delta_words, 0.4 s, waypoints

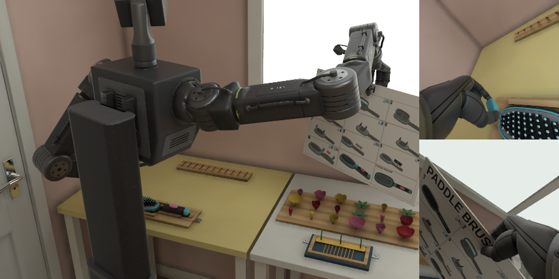R 456 431 1305, 0 100 0, 68 0 73, 0, tips 12 30 105, 16 42 105, 4 41 103, -11 38 102, -23 41 92. L -328 871 1573, -1 100 0, 28 0 -96, 11, tips 13 -23 104, 13 -56 105, 5 -38 53, -9 -35 47, -18 -35 43. Base. Camera 1758, -1 40 92, 100 4 0

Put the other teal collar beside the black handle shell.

R up 1 tipaway 0t500515494i500490496m500499499r501497499l500500500 L right 79 down 1 near 49 cw 29 tipright 1 close 11t501485495i503517495m500500501r500500500l500500500 B500500500
